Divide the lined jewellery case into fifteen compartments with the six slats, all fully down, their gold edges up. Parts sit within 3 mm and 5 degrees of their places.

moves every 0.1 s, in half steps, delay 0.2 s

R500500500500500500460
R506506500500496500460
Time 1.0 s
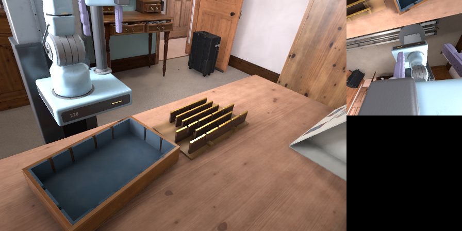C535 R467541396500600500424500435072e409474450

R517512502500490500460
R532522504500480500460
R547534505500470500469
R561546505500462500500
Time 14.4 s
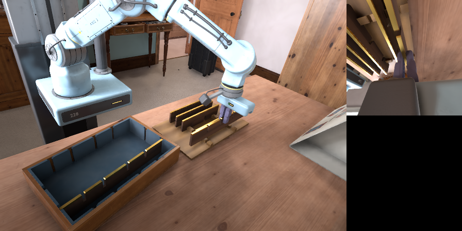C535 R549597391500600500566500425005e474515410

R446478474500556500500
R441492470500562500500
R441496470500560502500
R443498471500560502500
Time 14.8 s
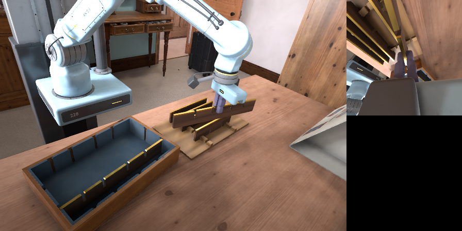C535 R538589386501600500534500406005e466507411

R443500471500560500500
R443500471500558500500
R441500470500558500500
R443498471500560500500
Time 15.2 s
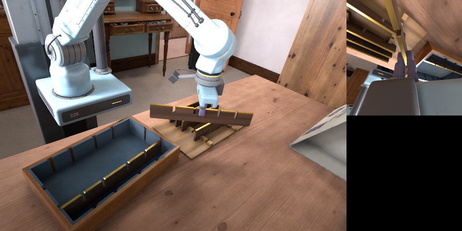C535 R524589378500600500482500402005e459501412

R443498471500560500500
R441500471500560500500
R441500470500560500500
R443500471500560502500
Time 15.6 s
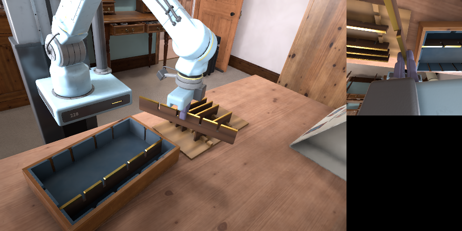C535 R511589372501600500440500420005e454497413

R441500470500560502500
R441500470500560500500
R443498471500560500500
R443500471500560500500
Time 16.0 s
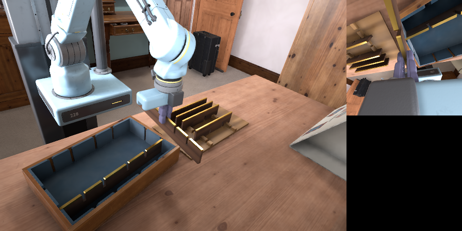C535 R500589366500600500413500450005e450494414

R441500470500560500500
R441500470500558500500
R441500470500560502500
R443500471500558502500
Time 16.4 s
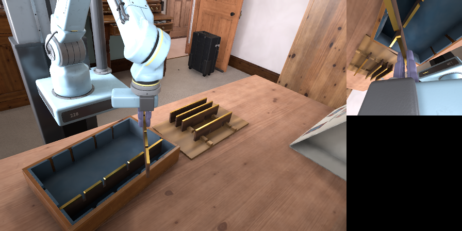C535 R487589359500600500400500494005e446492414

R443502471500560500500
R446504474500556500500
R453506477500548500500
R462508481500538500500
